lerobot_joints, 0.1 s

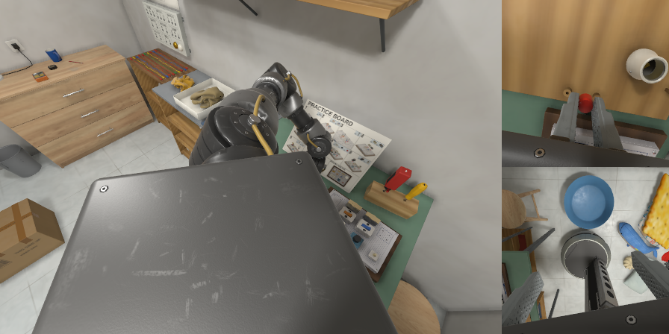R joints 167 61 -135 140 -83 40 -162, 310 -399 545, 0 0 -100, -64 -76 0, 110. L joints 61 65 -105 103 -50 -20 66, 353 456 89, 0 0 -100, 83 56 0, 18. Torso joints 934. Base. Head 80 52. Camera 63 75 823, 11 60 -79, 98 -17 0
{"right_j1.pos": 166.6, "right_j2.pos": 60.5, "right_j3.pos": -135.2, "right_j4.pos": 140.1, "right_j5.pos": -83.3, "right_j6.pos": 39.9, "right_j7.pos": -162.2, "right_grip.pos": 100, "left_j1.pos": 60.5, "left_j2.pos": 65.2, "left_j3.pos": -105.5, "left_j4.pos": 102.5, "left_j5.pos": -50.1, "left_j6.pos": -20.1, "left_j7.pos": 65.9, "left_grip.pos": 16, "t1.pos": 934.4, "forward.pos": 0.0, "left.pos": 0.0, "turn_left.pos": 0.0, "pan.pos": 79.9, "tilt.pos": 52.2}

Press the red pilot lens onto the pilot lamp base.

{"right_j1.pos": 166.5, "right_j2.pos": 60.5, "right_j3.pos": -135.2, "right_j4.pos": 140.0, "right_j5.pos": -83.3, "right_j6.pos": 39.9, "right_j7.pos": -162.3, "right_grip.pos": 100, "left_j1.pos": 62.6, "left_j2.pos": 56.9, "left_j3.pos": -103.1, "left_j4.pos": 101.5, "left_j5.pos": -56.6, "left_j6.pos": -21.0, "left_j7.pos": 74.2, "left_grip.pos": 0, "t1.pos": 934.2, "forward.pos": 0.0, "left.pos": 0.1, "turn_left.pos": 0.0, "pan.pos": 79.9, "tilt.pos": 52.2}
